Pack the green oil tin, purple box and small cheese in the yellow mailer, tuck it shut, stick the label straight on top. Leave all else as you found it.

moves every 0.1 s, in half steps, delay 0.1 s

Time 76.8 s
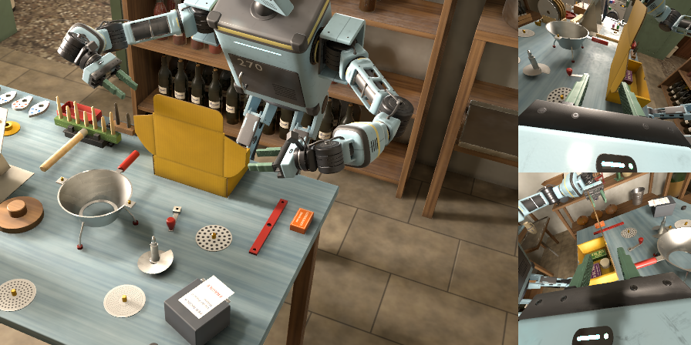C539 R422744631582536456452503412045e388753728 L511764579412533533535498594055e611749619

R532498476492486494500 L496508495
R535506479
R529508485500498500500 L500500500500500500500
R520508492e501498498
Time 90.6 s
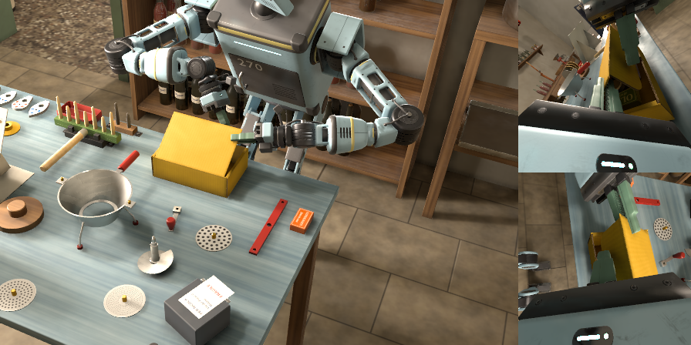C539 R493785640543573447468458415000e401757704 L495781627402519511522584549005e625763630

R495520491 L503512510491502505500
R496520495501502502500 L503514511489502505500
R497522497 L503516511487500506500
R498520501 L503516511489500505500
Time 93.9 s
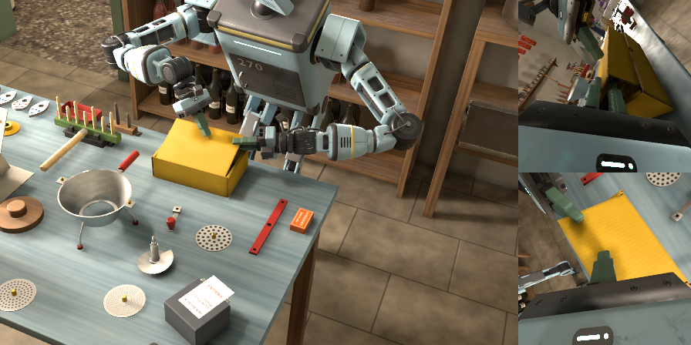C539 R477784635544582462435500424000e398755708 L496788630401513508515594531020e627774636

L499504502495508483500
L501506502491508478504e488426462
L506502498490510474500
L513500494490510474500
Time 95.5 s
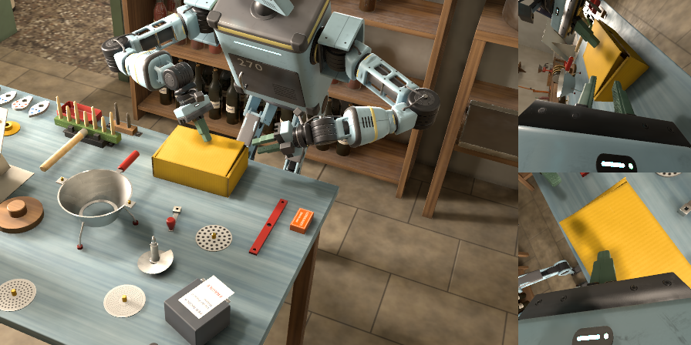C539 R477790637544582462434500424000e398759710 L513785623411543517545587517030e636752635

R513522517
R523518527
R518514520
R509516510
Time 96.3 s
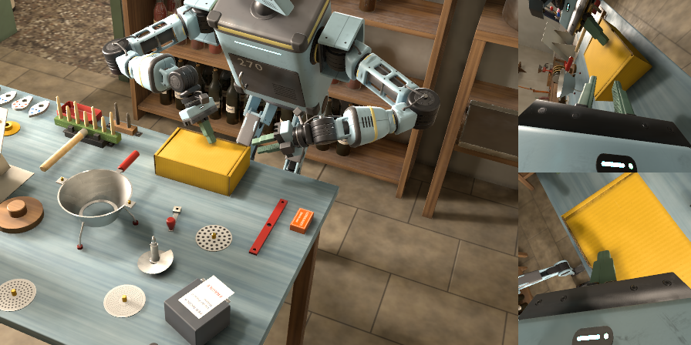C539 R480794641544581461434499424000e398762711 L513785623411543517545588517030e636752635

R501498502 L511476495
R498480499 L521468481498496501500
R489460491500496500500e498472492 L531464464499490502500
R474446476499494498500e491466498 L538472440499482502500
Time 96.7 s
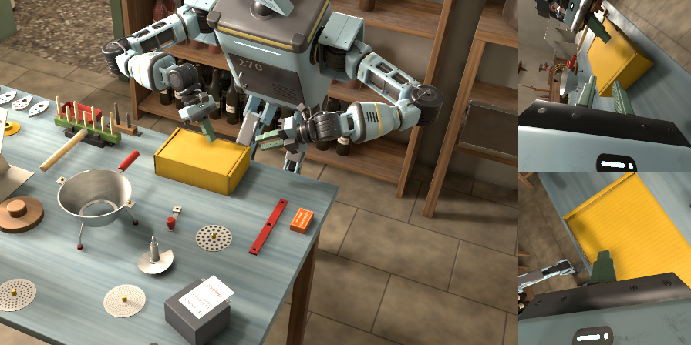C539 R480792641544582463435500424000e398761711 L517779620411543514545588517030e638750637

R457444461499490496500 L542482418497476503503
R438450448496486495500 L544496403495472506500
R427454438496484495500 L543504395495470506500
R422456436496484495500 L545508392495468504500
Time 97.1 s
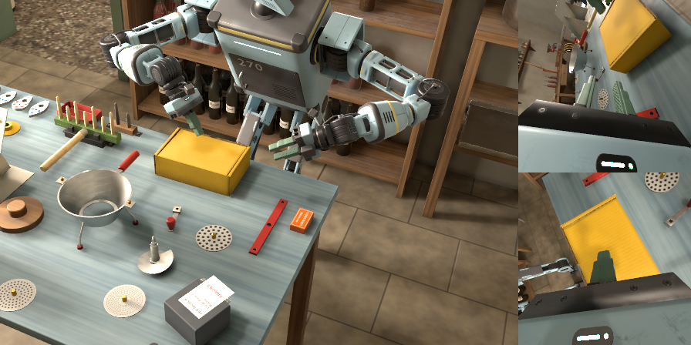C539 R469780632549580465442501419000e397755710 L526777602409540496539589523033e643747641

R422456434496484495500 L546508390495468504500
R422458434496482495500 L547508392495468506500
R424458435496482495500 L547508392495466506500
R430464442496486495500 L547508392495466506500e493498492
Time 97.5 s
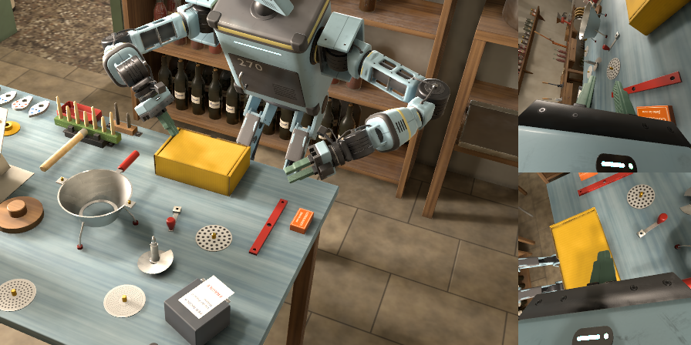C539 R452770617557577471453501412000e399751705 L536778578411537473529591528033e644748643

R439468450494488495500 L549508391495468506500e488502487
R456478465497490497500 L549506391495468504500
R473486479 L549510393495466504500
R486496489 L549508393495466506500
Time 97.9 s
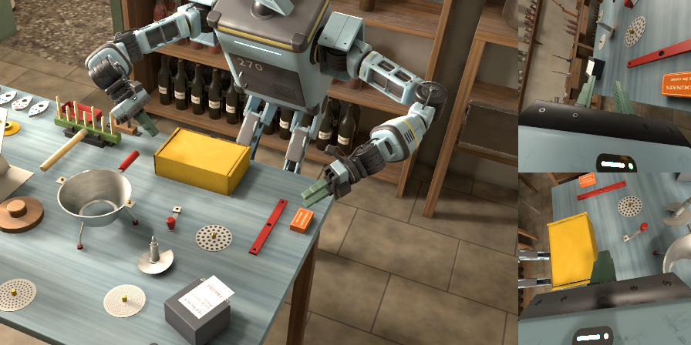C539 R441764607562574475461501408000e406746696 L547780554419533451519593531033e641749640

R497498497498500501500 L550508395495468506500
L544508405497470505500
L538506419497474503500
L526504442497482503500
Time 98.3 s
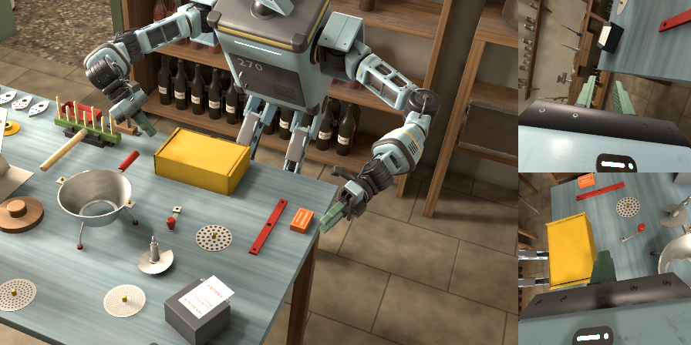C539 R440763606562574474461500408000e407745695 L557781535430529435509595531033e636753635

L517504466498488501500
L508502485
L503498495
hold
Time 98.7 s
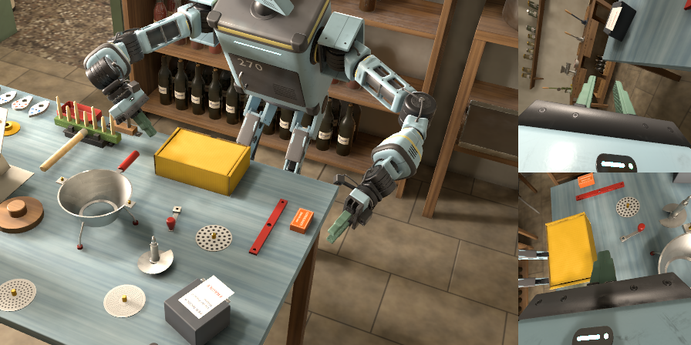C539 R440763607562574474461500408000e407745695 L561782526436527428506595530033e632754633

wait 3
B500502498
B499505496
B498509493
R502500499 B497512490
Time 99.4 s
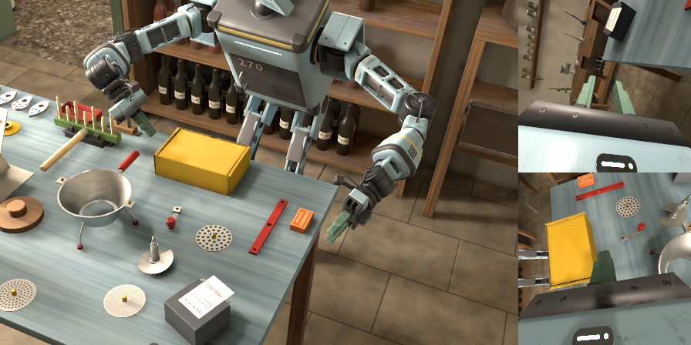C539 R440764607562574474461500408000e408745695 L560782525436527428506595530033e633754632

B497515486
B497518483
B496521481
B495524479
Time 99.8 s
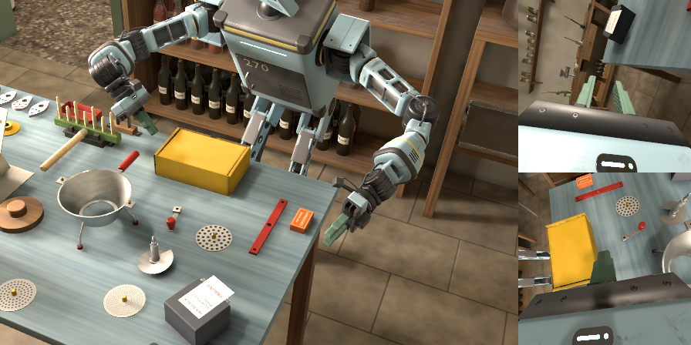C539 R441763609561574472458500409000e412745699 L559782523434527430507595530033e634754626

B495526476
B494528474
B494531472
B494533470
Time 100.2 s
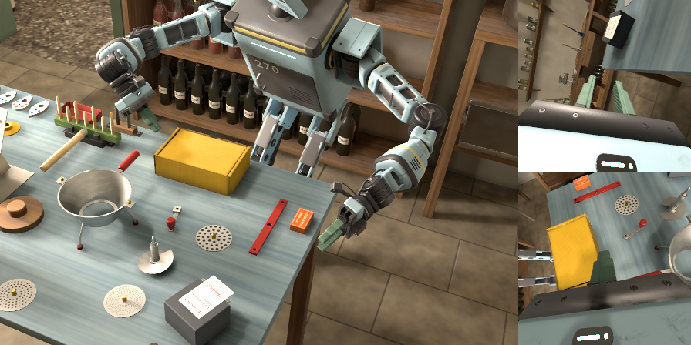C539 R443764613558574467451500413000e421745704 L554782518428527436509595529033e637754616

B494535469
B493536468
B493537466
B493538465
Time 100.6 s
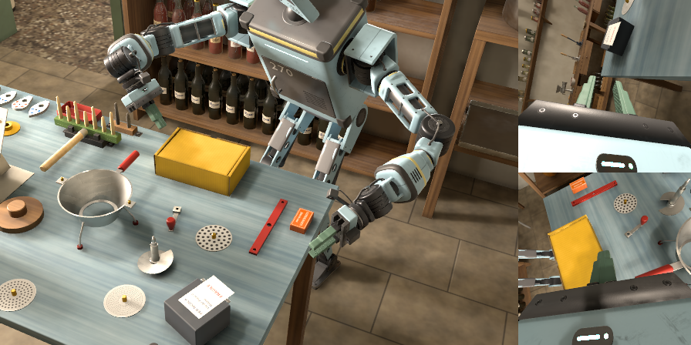C539 R446764617555574461443500418000e432745710 L547782513423527443512595528033e640754602

B493539465
B493539465
B493539465
B493538466
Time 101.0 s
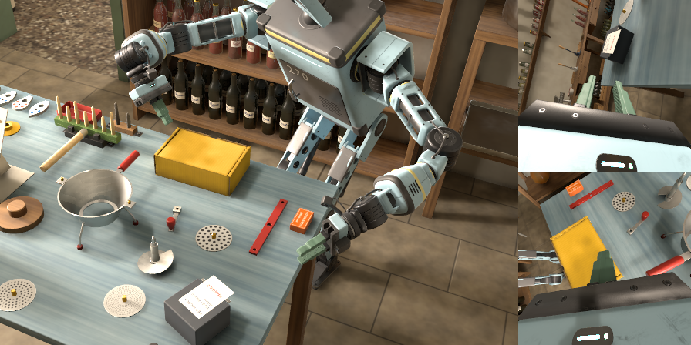C539 R450763622551574456434500425000e446745716 L539782507417527451515595527033e641754586

B493538466
B493537467
B493536467
B493534469
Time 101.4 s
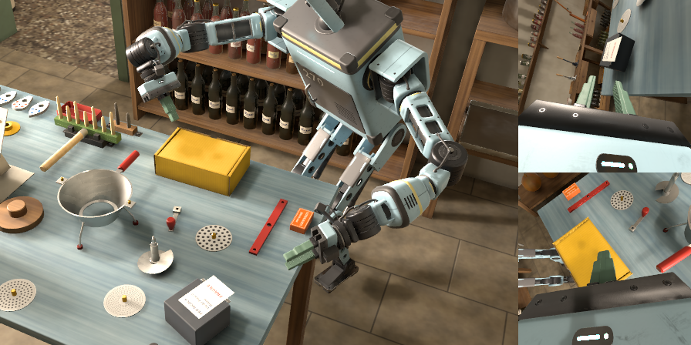C539 R454763625546574451428500431000e461745720 L532782503413527459517595525033e640754570

B494532471
B494530473
B495528474
B495526477
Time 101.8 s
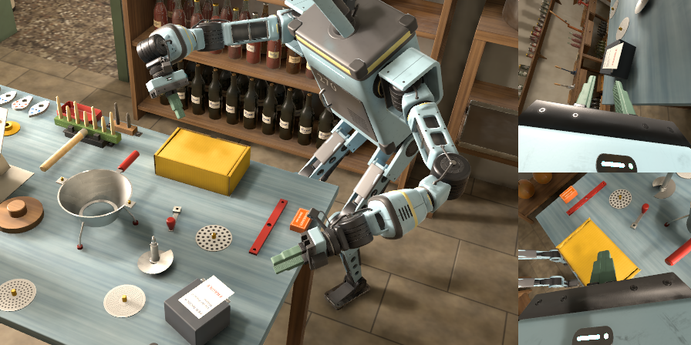C539 R459764629541574447421500439000e473745723 L524782500409527468520595524033e638754557

B496523480
B496520482
B496517484
B497513487
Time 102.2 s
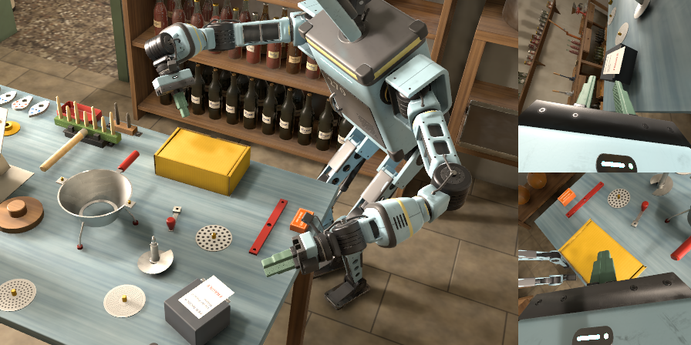C539 R462763631537574444417500444000e482745723 L518782497407527474521595522033e636754548

B498510491
B499507494
B499504497
hold
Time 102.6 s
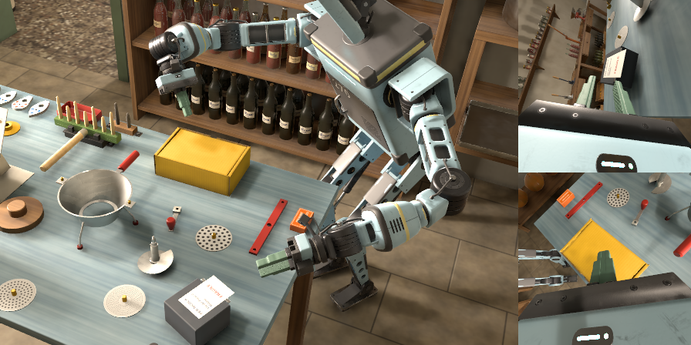C539 R463764632536574443415500447000e486745724 L515782497406527477522595522033e635754543

hold
hold
hold
hold
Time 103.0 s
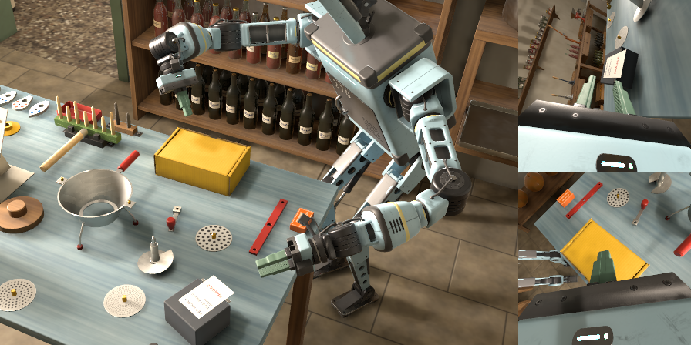C539 R463764632536574443415500447000e487745724 L515782497406527477522595521033e635754543

hold
L494508500
L485518500
L471534502
L463546501
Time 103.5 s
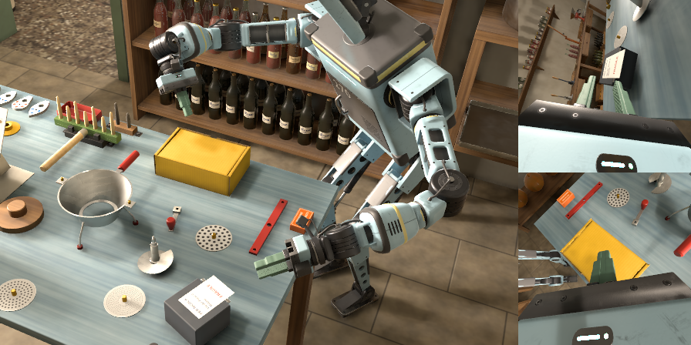C539 R463763632536574443415500447000e487745724 L514784497406527477522595521033e634755543

L456554501
L456552501500498500497
L456540499
L457526496500500500497
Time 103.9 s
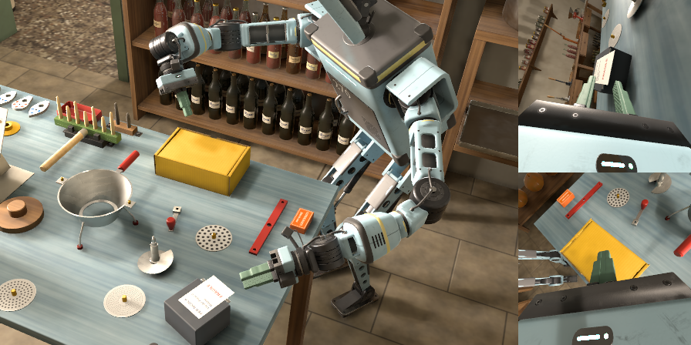C539 R463764632536574443415500447000e487745724 L505794497406527477522595522031e623765546

L461514495
L465506494
L475500493
L484500496500498500480
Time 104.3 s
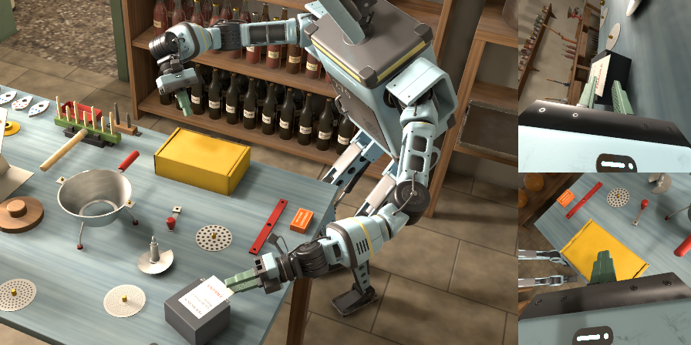C539 R463764632536574443415500447000e487745724 L496798496406527478522595521028e612769549

L493496498
L498492499500500500485
L499488498
L502498499
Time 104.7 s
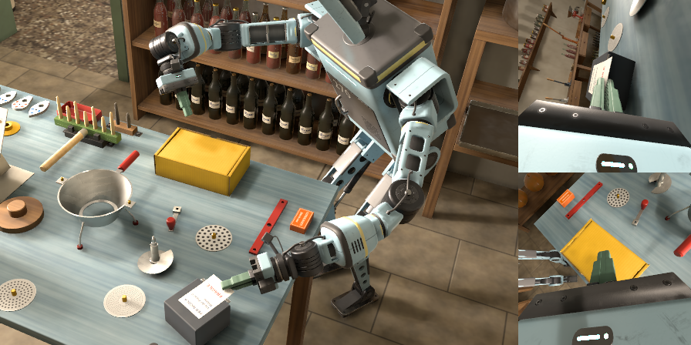C539 R463763632536574443415500447000e487745724 L494796495406526477521595521001e609769549

L502498499502500499500
hold
hold
L502496501
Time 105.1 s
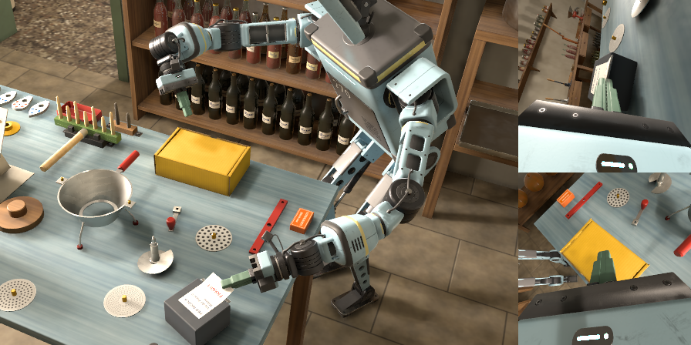C539 R463764632536574443415500447000e487745724 L494795495406527477522595522000e609768549

L504490501
L507480502
L507470502
L509458503
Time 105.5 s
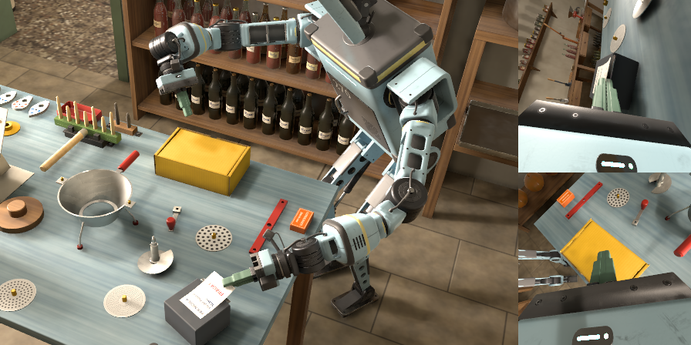C539 R463764632536574443415500447000e487745724 L494794495406527477522595522000e611766548

L514446504
L517440509
L520444517499500502500
L520460532498500509500
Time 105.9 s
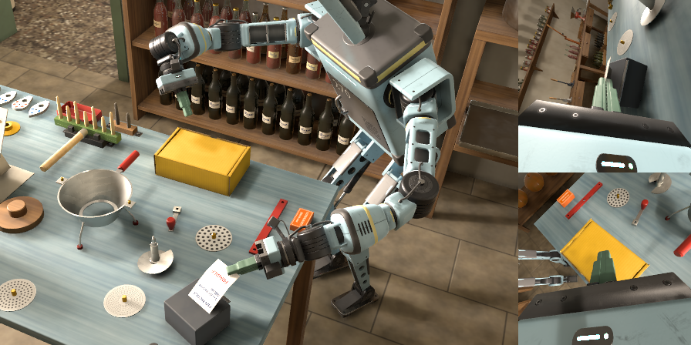C539 R463764632536574443415500447000e487745724 L497784496406527477522595522000e617757544

L521482550498500513500
L517504570496500516500e536476493
L511514586496500516500e526482496
L500512596497500511500e508480498
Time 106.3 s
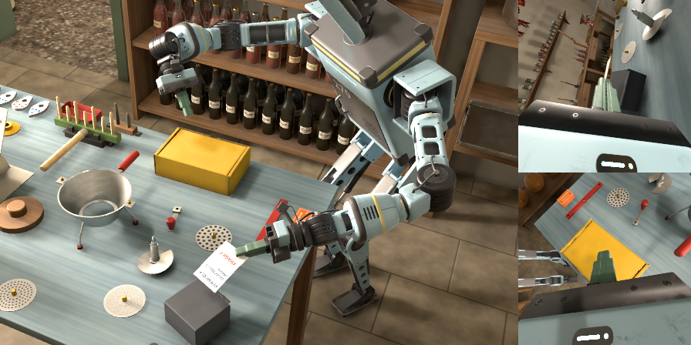C539 R463764632536574443415500447000e487745724 L502778507405518476513597520000e626749542

L488504600e491474498
L479496603501500496500e475468499
L474492602502500491500e469462501
L472488602502502491500e459462504
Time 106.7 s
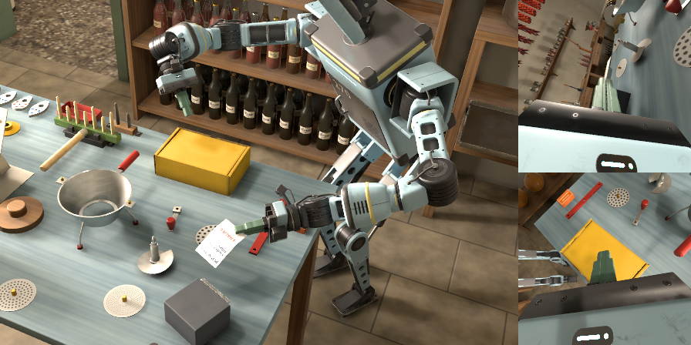C539 R463764632536574443415500447000e487745724 L500779528404514475509598519000e625744542

L472488602503502491500
L473490604503502491500
L473488604503502491500
L472488602502500491500
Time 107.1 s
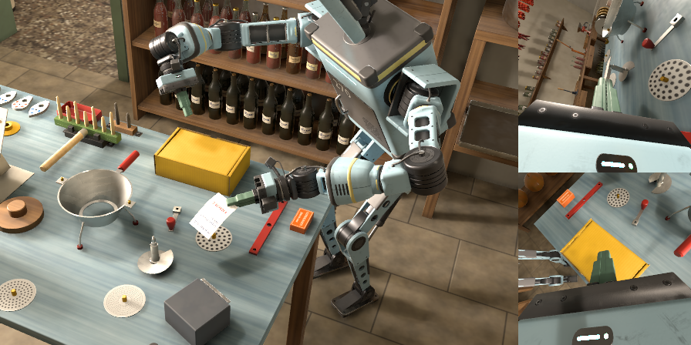C539 R463764632536574443415500447000e487745724 L495777548405520476515597520000e615736543

L472488602502500491500
L473490604503500491500
Re500502500 L475490604502498491500e421468536
L479494603500492494500e415478544
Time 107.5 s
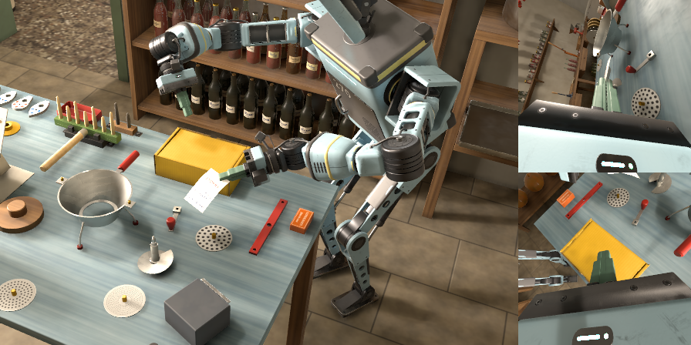C539 R463764632536574443415500447000e487745724 L488774573407528477523595522000e600730548

L483498601501486498500e408490555
L484502601502482499500
L487504602501478502500
L489506602499476502500
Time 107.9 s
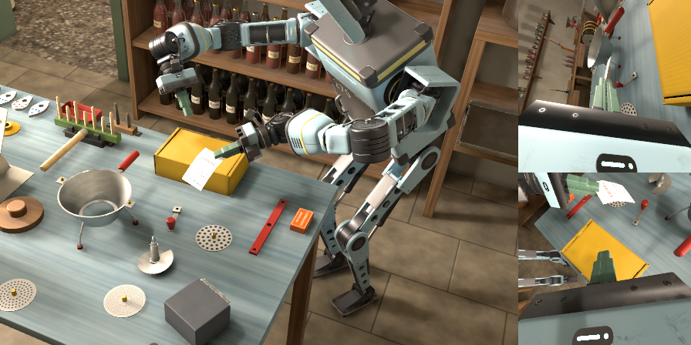C539 R463763632536574443415500447000e487745724 L483773596410530469523594525000e580727559

L491506601499476502500
L490506599501476502500
L490504597501478502500
L491504588498480501500
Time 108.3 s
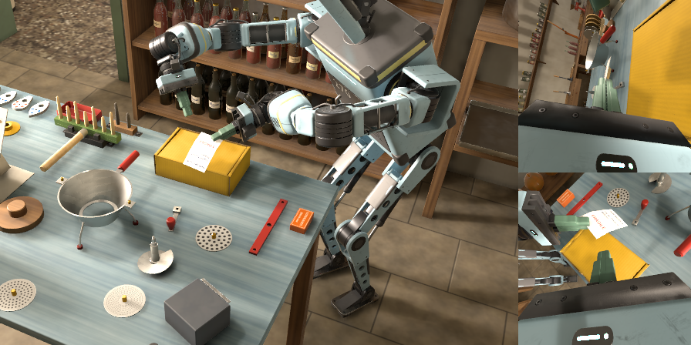C539 R463764632536574443415500447000e487745724 L481774615416528455517595527000e560731580

L494504577498482501500
L495504554499486502500
L497502532501492502500
L498500515
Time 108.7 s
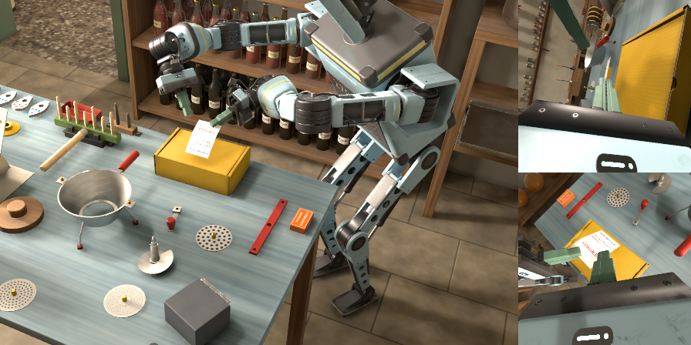C539 R463764632536574443415500447000e487745724 L479775634423527441511595529000e550736599

L499500504500500500500
hold
hold
hold
